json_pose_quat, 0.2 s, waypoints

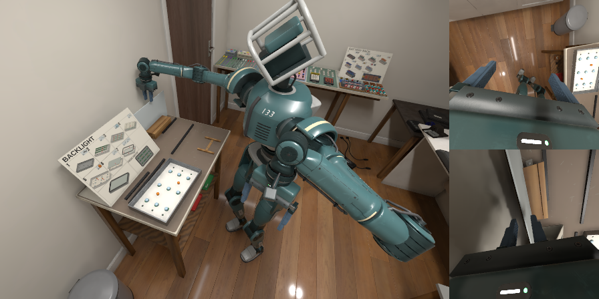R 446 -653 228, 7 -7 -99, -70 70 -10, 28. L 302 330 386, 22 10 -97, 38 -92 0, 110. Base. Camera 543 530 884, -35 -63 -69, -90 44 5
{"right": {"position": [0.446, -0.653, 0.228], "rotation": [0.018, -0.382, 0.923, -0.047], "gripper": 0.028}, "left": {"position": [0.302, 0.330, 0.386], "rotation": [0.026, -0.973, -0.194, -0.119], "gripper": 0.110}, "base": [0.000, 0.000, 0.000]}

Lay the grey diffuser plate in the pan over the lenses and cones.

{"right": {"position": [0.446, -0.653, 0.218], "rotation": [0.019, -0.383, 0.922, -0.047]}}
